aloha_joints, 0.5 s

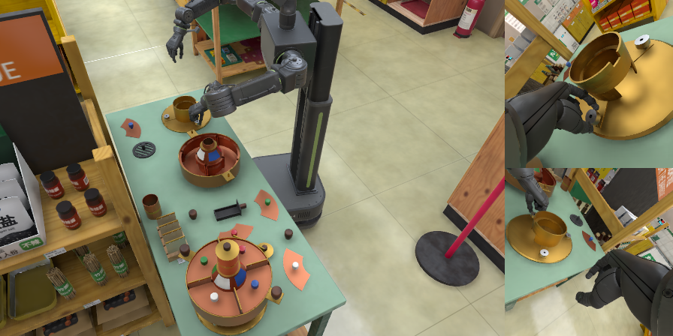R joints 106 72 -111 107 103 -46 -17, 505 -281 172, 0 0 -100, 69 72 0, 17, tips 13 19 104, 13 60 106, 6 36 62, -8 33 56, -18 33 50. L joints 89 25 -121 119 31 -69 105, 450 30 33, 3 2 -100, -98 18 -2, 4, tips 0 -27 105, 26 -50 105, 6 -37 60, -8 -33 55, -18 -32 49. Torso joints 665. Base. Camera 453 1388 1170, -13 -66 -74, -98 18 1
[1.557, 0.430, -2.110, 2.071, 0.547, -1.205, 1.836, 0.05, 0.000, -0.027, 0.105, 0.026, -0.050, 0.105, 0.006, -0.037, 0.060, -0.008, -0.033, 0.055, -0.018, -0.032, 0.049, 1.842, 1.262, -1.942, 1.869, 1.793, -0.811, -0.304, 0.21, 0.013, 0.019, 0.104, 0.013, 0.060, 0.106, 0.006, 0.036, 0.062, -0.008, 0.033, 0.056, -0.018, 0.033, 0.050, 0.665, 0.000, 0.000, 0.000]

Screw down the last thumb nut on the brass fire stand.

[1.557, 0.431, -2.111, 2.070, 0.546, -1.205, 1.836, 0.21, 0.014, -0.019, 0.104, 0.012, -0.060, 0.105, 0.005, -0.037, 0.060, -0.008, -0.033, 0.055, -0.017, -0.032, 0.048, 1.842, 1.263, -1.942, 1.869, 1.794, -0.812, -0.305, 0.21, 0.013, 0.019, 0.104, 0.013, 0.059, 0.106, 0.006, 0.036, 0.062, -0.008, 0.033, 0.055, -0.018, 0.033, 0.050, 0.665, 0.000, 0.000, 0.000]
